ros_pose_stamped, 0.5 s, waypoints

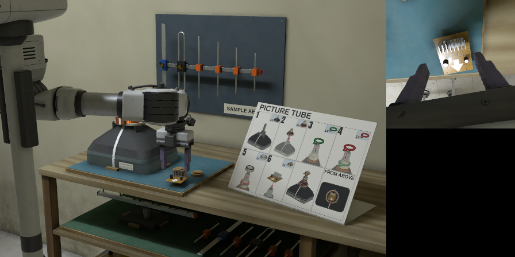R 701 -126 76, 0 0 -100, 25 -97 0, 70. Camera -603 -1188 632, 77 59 -25, 60 -80 0
pose: {position: {x: 0.7013, y: -0.1263, z: 0.0758}, orientation: {x: 0.992, y: 0.125, z: -0.001, w: 0.002}}
gripper: {position: 0.0700}

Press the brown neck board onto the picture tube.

pose: {position: {x: 0.7021, y: -0.1328, z: 0.0405}, orientation: {x: 0.992, y: 0.125, z: -0.001, w: 0.002}}
